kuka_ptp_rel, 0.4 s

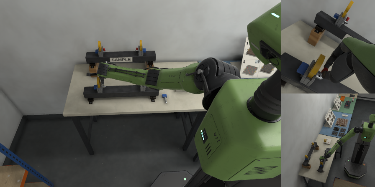R joints 25 40 53 -67 77, 497 -618 151, 11 -2 -99, 2 -100 2, 1, tips 16 34 124, 18 56 126, 7 45 63, -10 43 56. Torso joints 872. Base. Camera 328 205 1006, -6 -64 -77, -100 7 2

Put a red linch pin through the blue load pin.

PTP_REL {A1 0.13, A2 -0.43, A3 -1.67, A4 2.27, A5 -1.27}
GRIP(0.0)
